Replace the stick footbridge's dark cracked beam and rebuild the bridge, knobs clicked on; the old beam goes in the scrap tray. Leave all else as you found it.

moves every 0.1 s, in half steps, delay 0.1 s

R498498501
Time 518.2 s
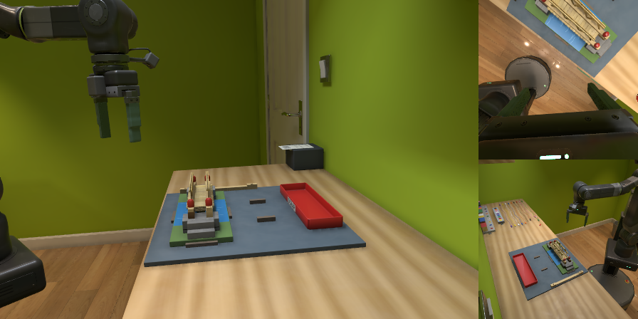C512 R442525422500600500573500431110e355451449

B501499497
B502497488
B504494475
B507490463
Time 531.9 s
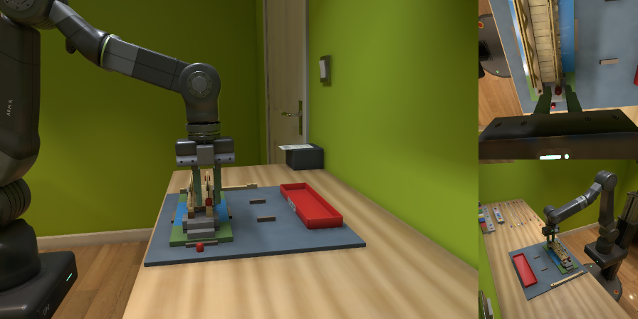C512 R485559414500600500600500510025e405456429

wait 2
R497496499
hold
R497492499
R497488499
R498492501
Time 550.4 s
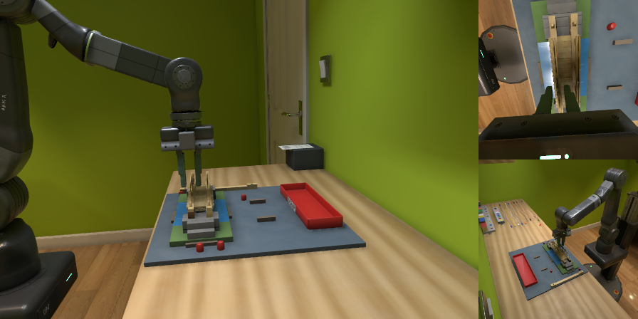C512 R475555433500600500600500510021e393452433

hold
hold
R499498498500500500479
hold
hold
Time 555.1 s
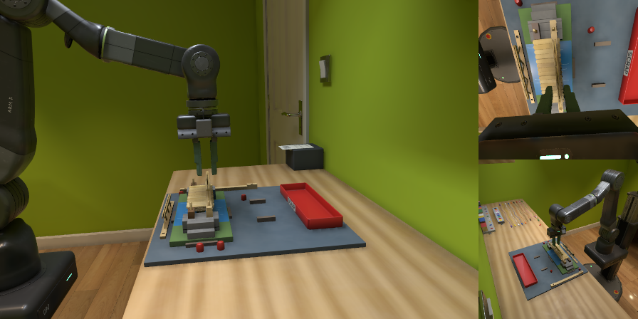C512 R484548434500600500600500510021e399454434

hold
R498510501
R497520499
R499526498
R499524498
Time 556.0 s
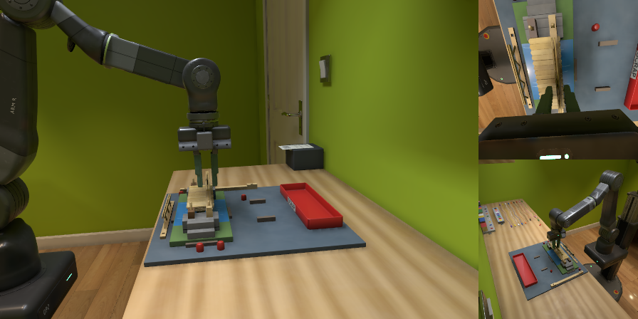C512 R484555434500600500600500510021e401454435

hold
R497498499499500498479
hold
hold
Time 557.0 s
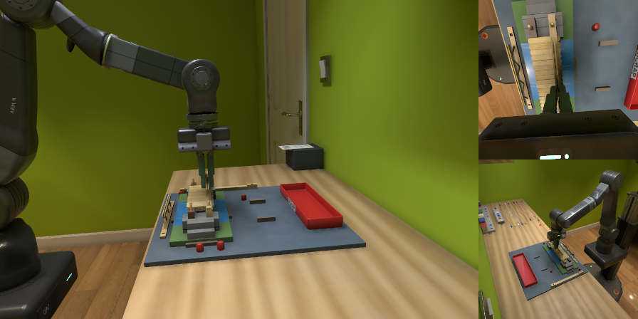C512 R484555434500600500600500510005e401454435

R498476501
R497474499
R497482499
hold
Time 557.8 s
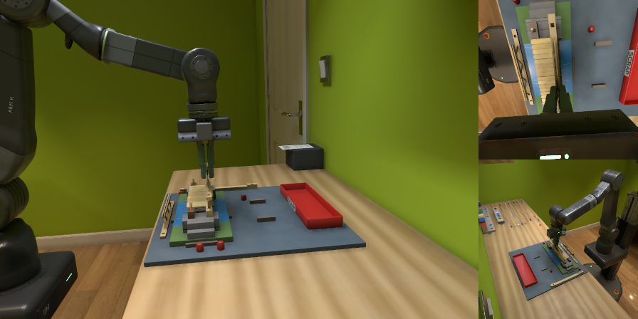C512 R486550434500600500600500510005e402455435

R565530505
R552558505
R528576504
R509566501
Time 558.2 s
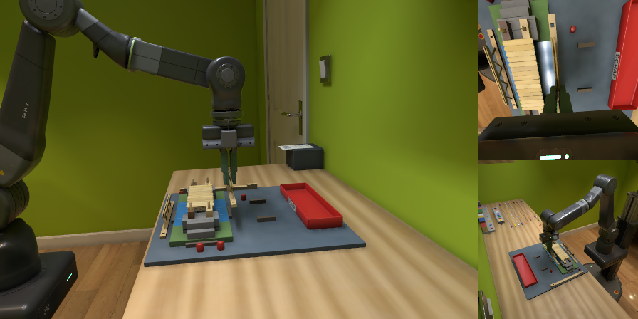C512 R498559435499600500600501510005e416461437

R500544500
R497524499
R498510501500500500516
R500502500
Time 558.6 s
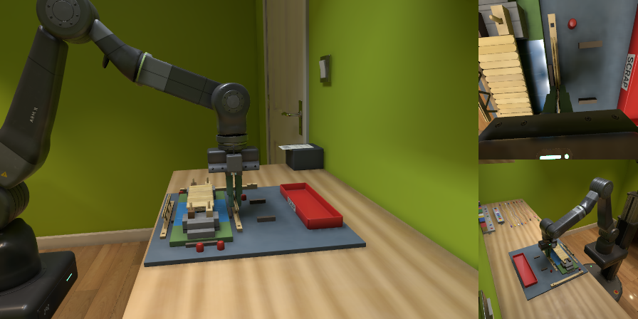C512 R498568435499600500600501510005e419462437

hold
hold
hold
hold
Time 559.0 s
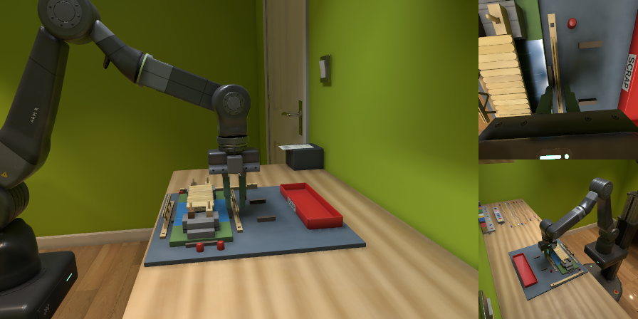C512 R498568435499600500600501510021e419463437

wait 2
R497480499
R496458502500500500540
R492432506500500500540
R480418515500500500540
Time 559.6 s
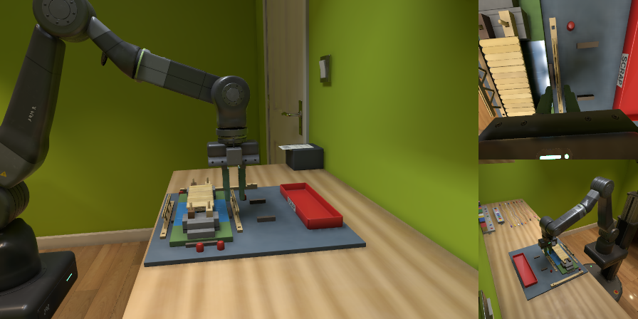C512 R498560436499600500600501510021e415460437

R453442537499500498540
R427480559500500500540
R417500567
R420504563
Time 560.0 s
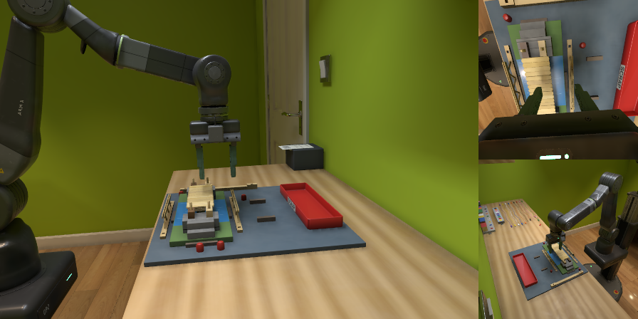C512 R484553447500600500600500510061e401455439

R447516539
R476528516
R495522504
R498508501
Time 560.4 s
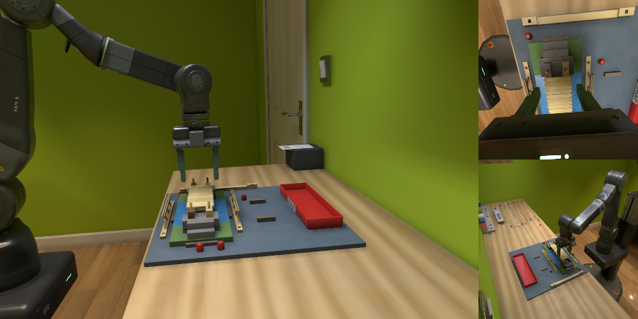C512 R477557453500600500600500510068e398454440

hold
hold
R499506498
R499516498
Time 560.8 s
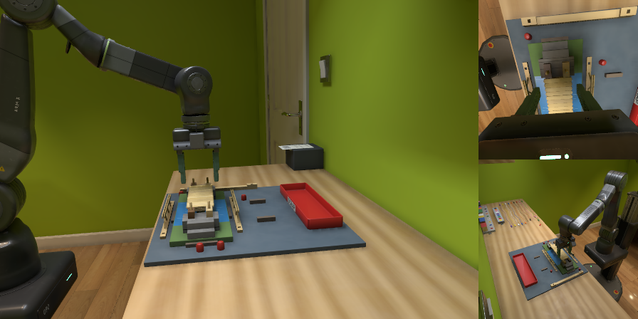C512 R477558453500600500600500510068e398454440

R497520499
R497520499501500497500
R499514498
R499510498
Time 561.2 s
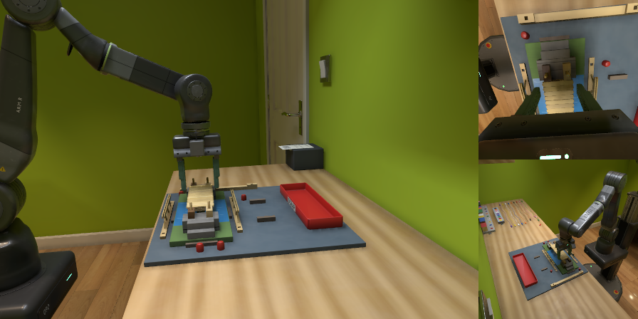C512 R477562452500600500600500510068e399454440

hold
hold
R498498501500500500460
R498498501500500500460
R497498499500500500460
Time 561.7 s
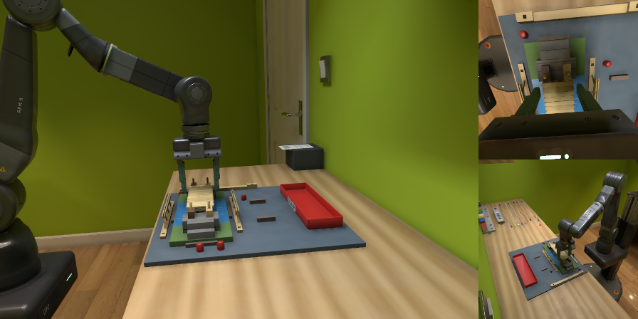C512 R477563453500600500600500510068e400455441

hold
R499500498500500500490
R500500500500500500490
R500498500500500500490
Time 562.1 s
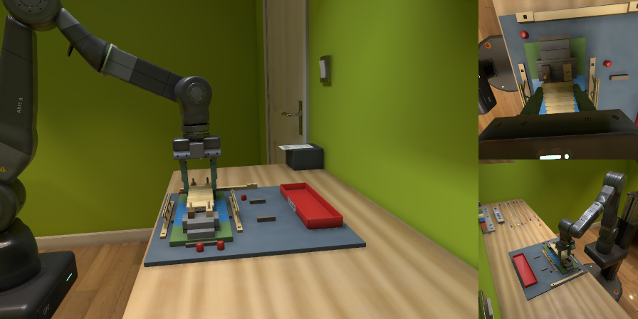C512 R477563452500600500600500510056e400455440

R498494501
R497488499
R497480499
R499478498
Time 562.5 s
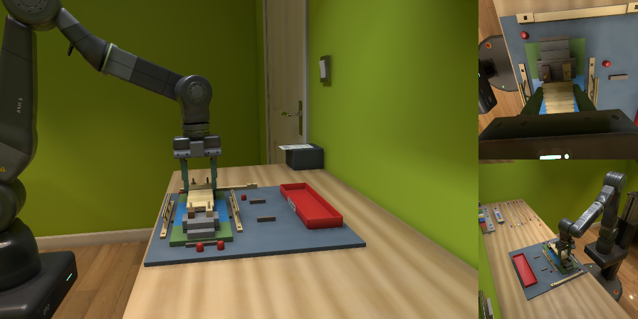C512 R477561452500600500600500510056e399454440

R497486499
hold
R500498500
hold
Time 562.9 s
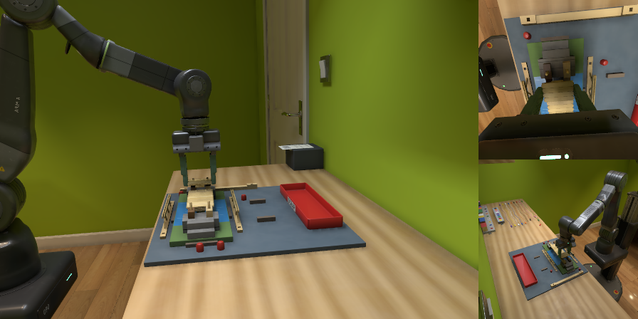C512 R477559452500600500600500510056e398454440

R500496500
R501486502
R508474508
R531472528
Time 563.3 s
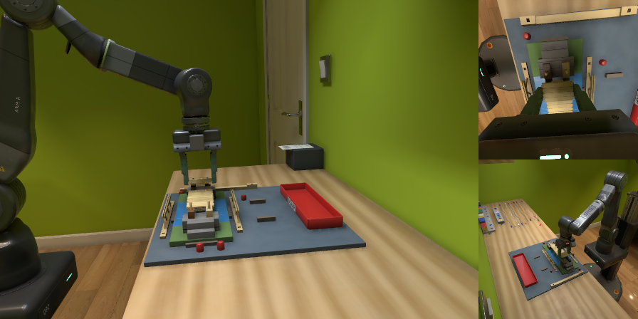C512 R478557453500600500600500510056e397454440

R557480548
R570492560
R574502563
R570520560
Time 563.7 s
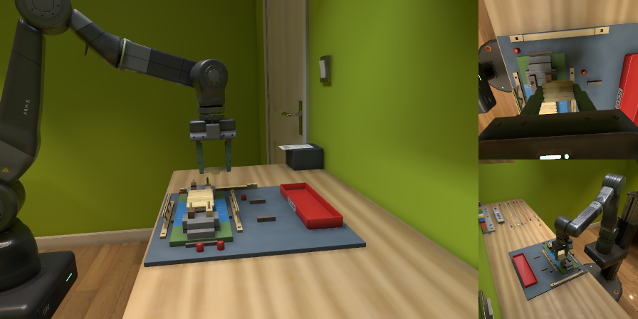C512 R491554464500600500600500510056e409459447

R563538554
R541562535
R518576516
R504564505
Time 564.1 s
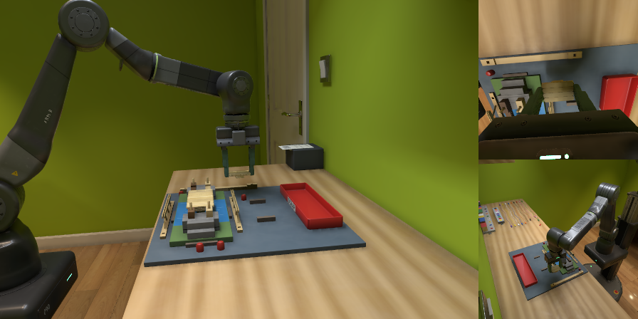C512 R502564473500600500600500510056e421467454

R500544500
R499524498
R497512499499500498513
hold
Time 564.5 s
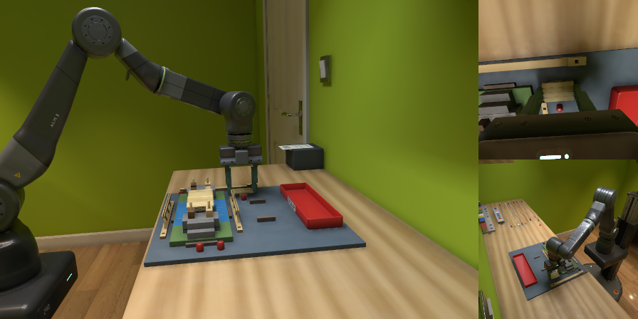C512 R503573474500600500600500510056e424469455

R497500499
hold
hold
hold
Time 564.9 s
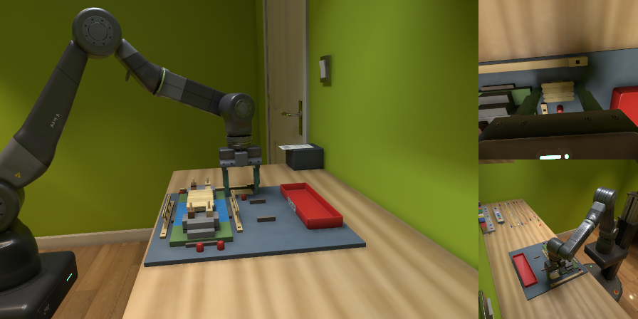C512 R503574474501600500600499510069e424469455

hold
hold
R499496498
R498496496
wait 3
R497480499
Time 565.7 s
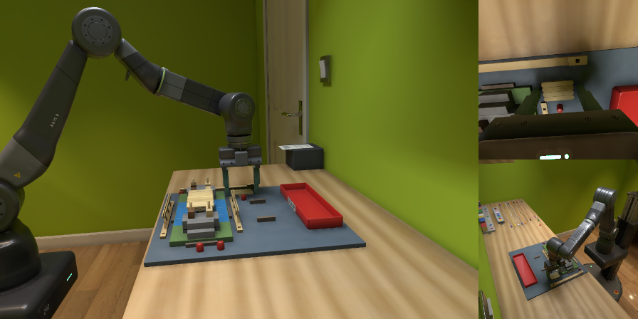C512 R503573474501600500600499510069e424469455

R497458499
R493430494
R488414486
R469430461
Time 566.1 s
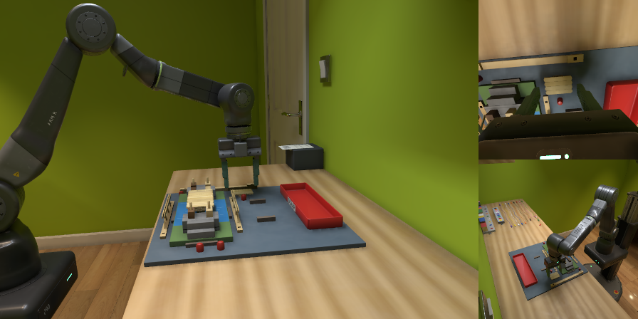C512 R502562473501600500600499510069e418465452

R449462435
R438484418
R432494415501500502500
R432500415
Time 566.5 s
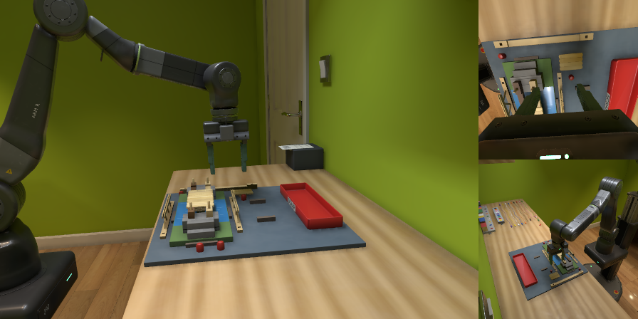C512 R491555458501600500600499510069e406457443

R437504420
R451510440
R469514463
R487510484
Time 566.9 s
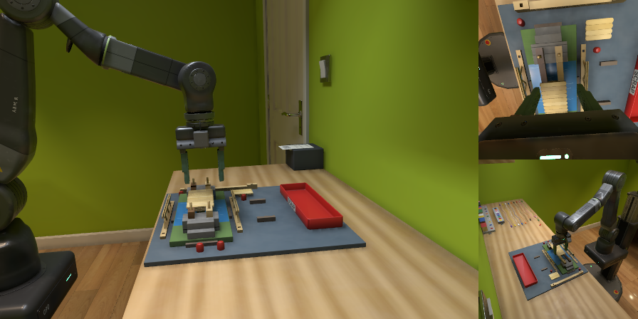C512 R479556444501600501600499510069e398453437

hold
hold
hold
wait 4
R498508501
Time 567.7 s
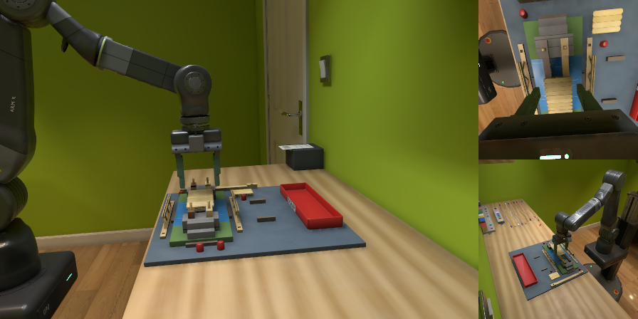C512 R478557442500600500600500510069e398453437

R500516500
R500520500
R497518499
R497514499
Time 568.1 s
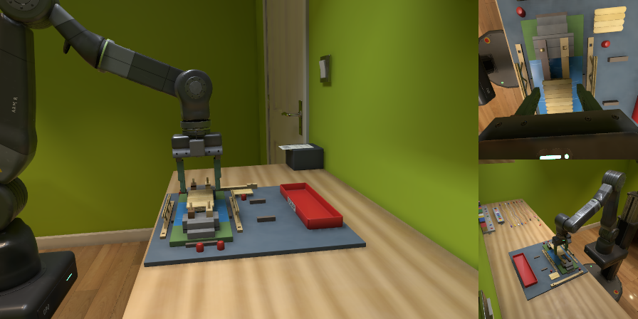C512 R478561443500600500600500510069e400454437

R499510498
hold
hold
R498498501500500500460
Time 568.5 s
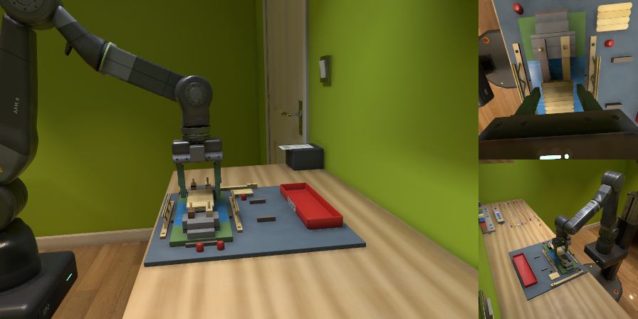C512 R478563442500600500600500510069e400454437

R498498501500500500460
R498498501500500500460
R497498499500500500460
R497500499500500500490
R500500500500500500490
R500498500500500500490
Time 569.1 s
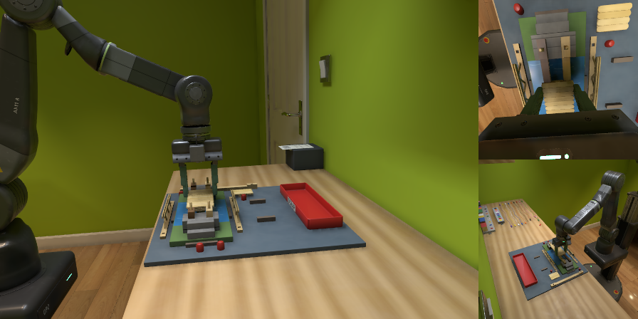C512 R478563442500600500600500510056e400454437

R498494501
R497486499
R497480499
R497480499
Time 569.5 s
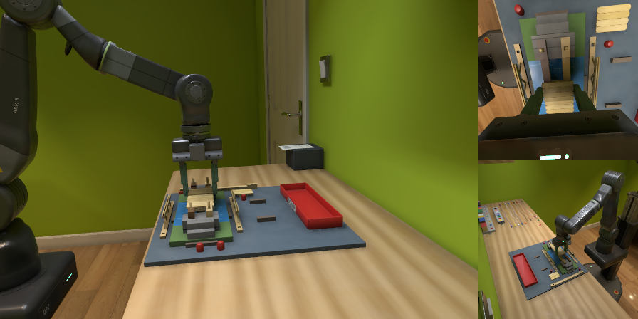C512 R478561443500600500600500510056e400454437

R498486501
hold
hold
hold
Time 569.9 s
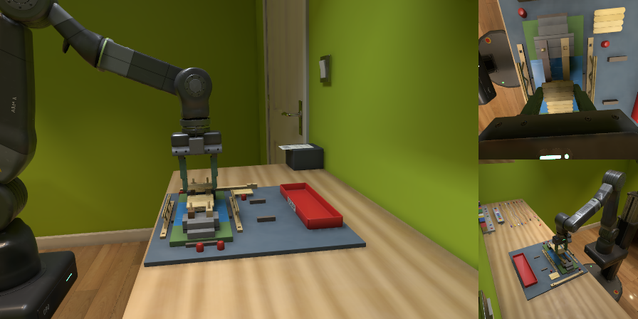C512 R478559443500600500600500510056e398454437

R515498500
R536496504
R566496507
R591498510
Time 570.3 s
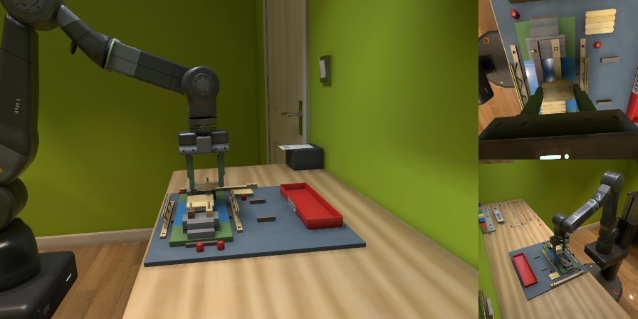C512 R486558444500600500600500510056e405456438

R602504512
R600512512499500498500
R584536510
R561560507
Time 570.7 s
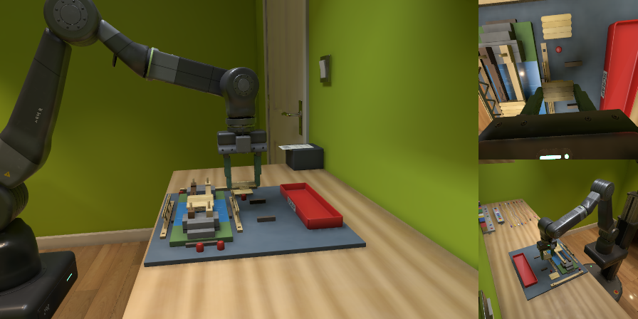C512 R508562446500600500600500510056e423466442

R532560504
R507544501
R497524499
R497512499500500500513
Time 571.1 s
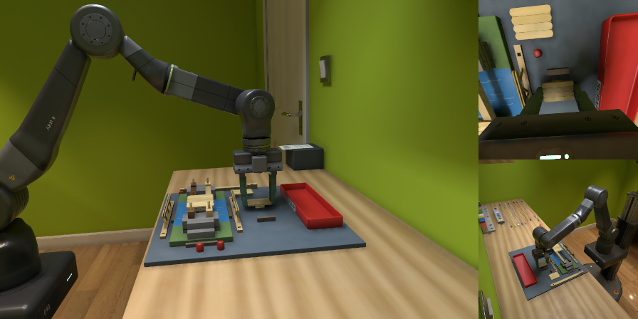C512 R512572447500600500600500510056e430471444

R497504499500500500500
hold
hold
hold
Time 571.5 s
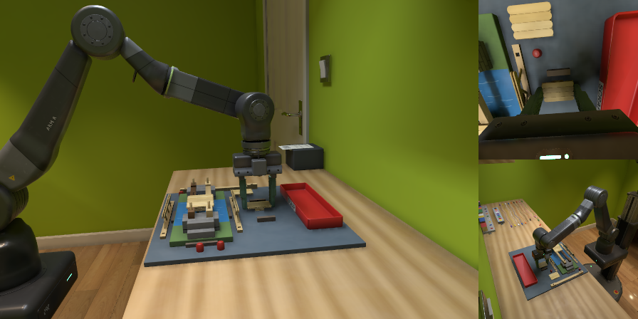C512 R512573447500600500600500510069e430471444

hold
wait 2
R498486501
R497468499
R490446496
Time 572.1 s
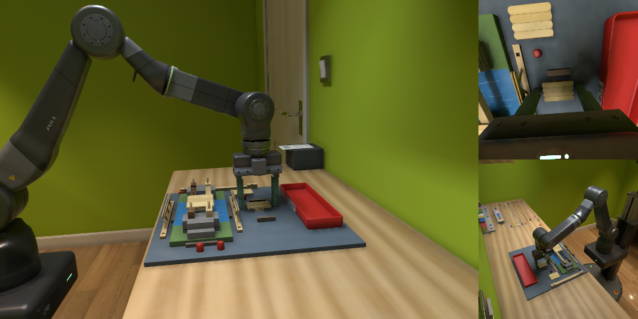C512 R512571447500600500600500510069e429470443

R476430490
R450440479
R429460469
R417480463
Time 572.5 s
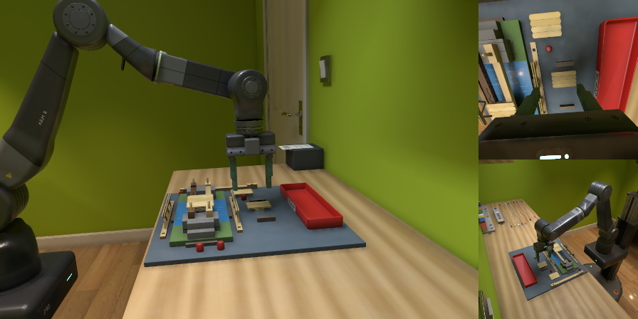C512 R505559444500600500600500510069e417462440

R413492462
R416498464
R421498466
R440498475
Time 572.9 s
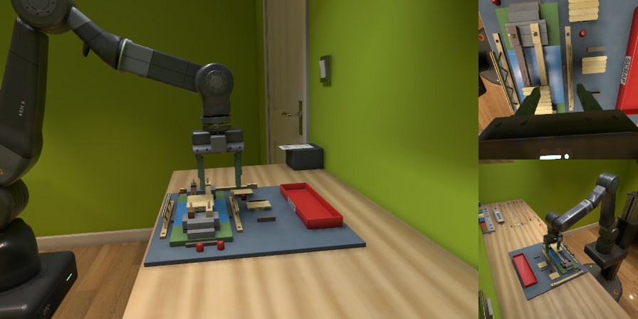C512 R486557435501600500600499510069e402455435

R461498484
R482500492
hold
hold
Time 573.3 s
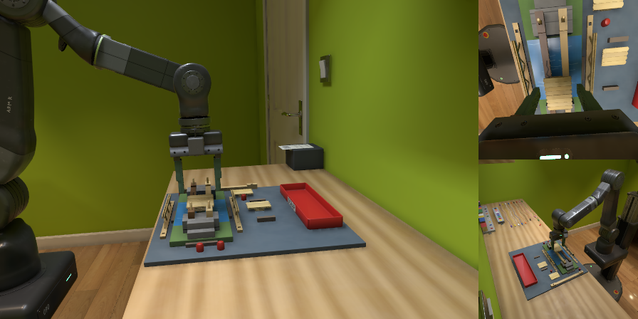C512 R479557432500600500600500510069e398453434

hold
R498508501
R498516501
R500520500
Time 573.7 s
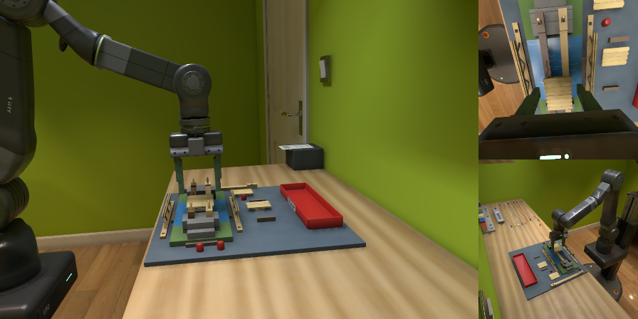C512 R479559432500600500600500510069e399454434

R500520500
R497514499
R497508499
R498504501
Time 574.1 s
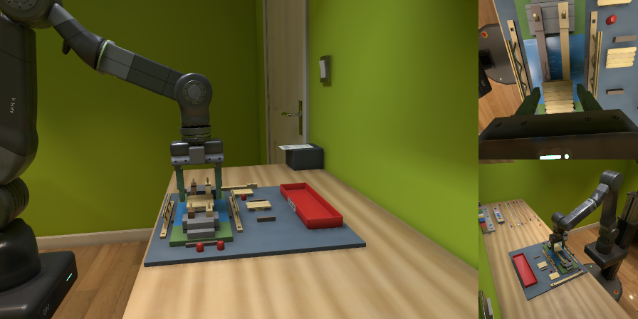C512 R479562432500600500600500510069e401454434

hold
hold
R499498498500500500460
R499498498500500500460
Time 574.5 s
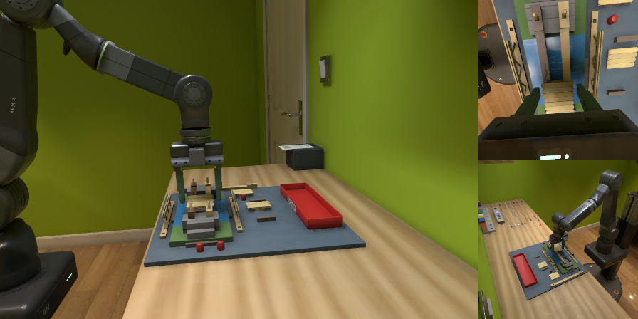C512 R479563432500600500600500510069e401454434

R498500501500500500460
R498500501
R498500501502500499490
R498500501502500499490
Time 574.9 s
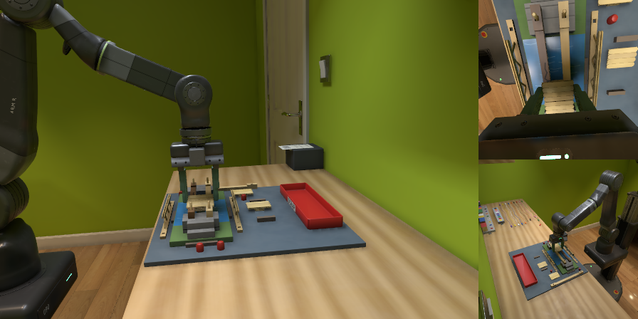C512 R479563433500600500600500510056e401454434

R497498499500500500490
R497494499
R500488500
R500480500
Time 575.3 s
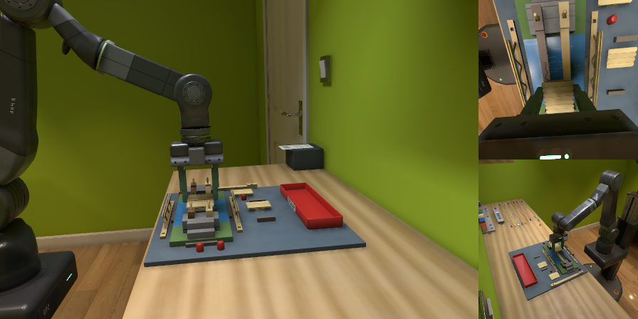C512 R479562432500600500600500510056e401454434

R498478501
R497486499
hold
hold
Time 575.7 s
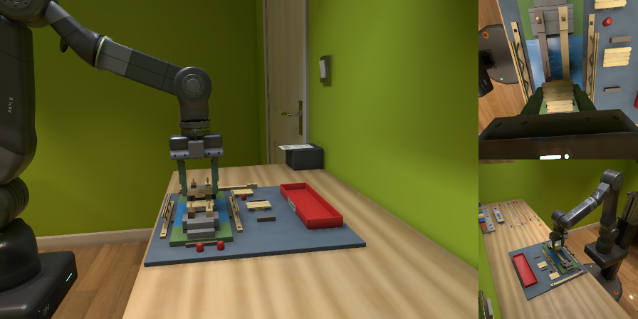C512 R479559432500600500600500510056e399454434

hold
R514496503
R536494504
R565496505
R590500508
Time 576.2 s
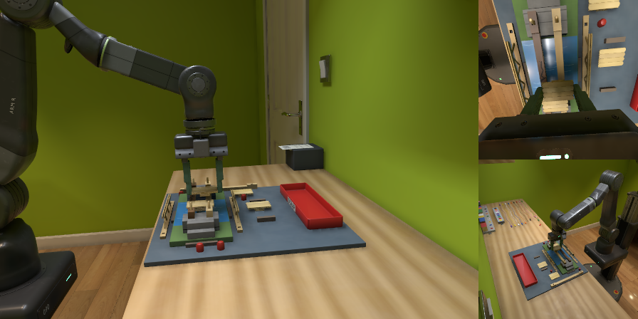C512 R485558433500600500600500510056e406456435

R603506509
R602514510
R583536507
R561558505
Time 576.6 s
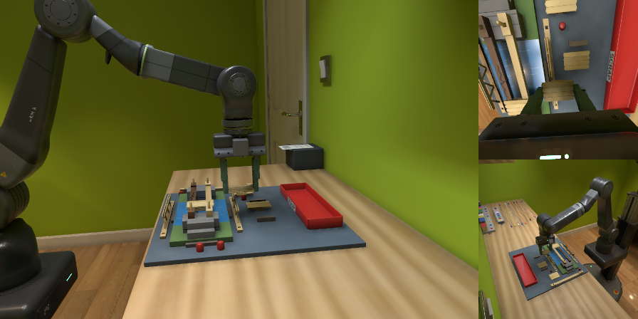C512 R505560435500600500600500510056e420463437

R532558504
R509544501499500498500
R497524499
R498512501500500500513
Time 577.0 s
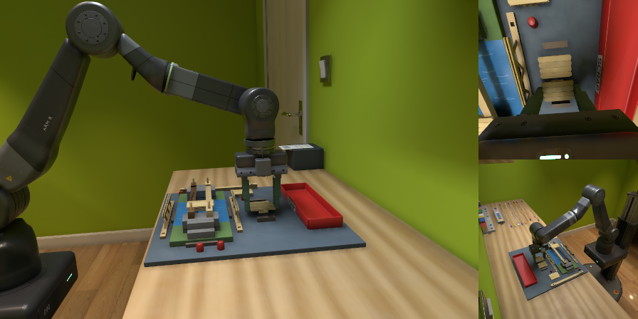C512 R513572436500600500600500510056e431471439

R498504501
hold
hold
hold
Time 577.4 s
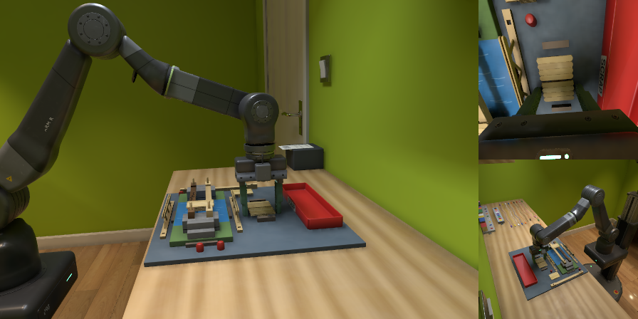C512 R513573436500600500600500510069e431471439

hold
R497484499
R496468500
R490444496
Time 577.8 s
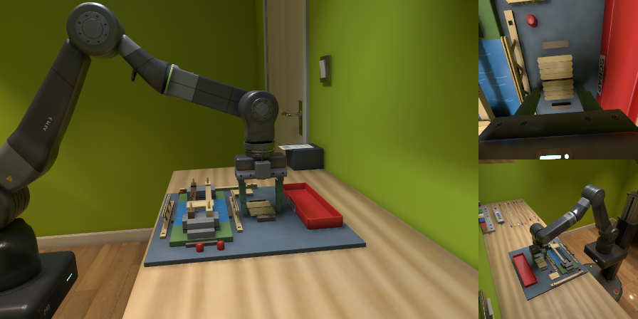C512 R513571436500600500600500510069e431471439

R477430492
R451438481
R430460473
R417480467
